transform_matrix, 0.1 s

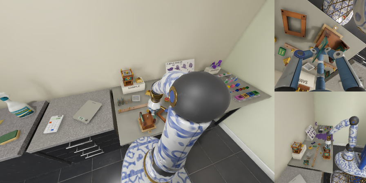R 355 -89 169, 4 -3 -100, -4 100 -3, 0, tips 0 -11 146, 6 4 145, -5 4 146. Base. Camera 19 129 760, 68 -19 -70, -27 -96 0
matrix: -0.999 -0.035 0.041 0.355 -0.037 0.999 -0.033 -0.089 -0.040 -0.034 -0.999 0.169; gripper: 0.000; thumb: 0.000 -0.011 0.146; index: 0.006 0.004 0.145; middle: -0.005 0.004 0.146
base: 0.000 0.000 0.000

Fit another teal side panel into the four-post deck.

matrix: -0.999 -0.030 0.026 0.353 -0.031 0.999 -0.035 -0.088 -0.025 -0.035 -0.999 0.168; gripper: 0.006; thumb: 0.000 0.004 0.137; index: -0.012 -0.007 0.132; middle: 0.013 -0.007 0.132
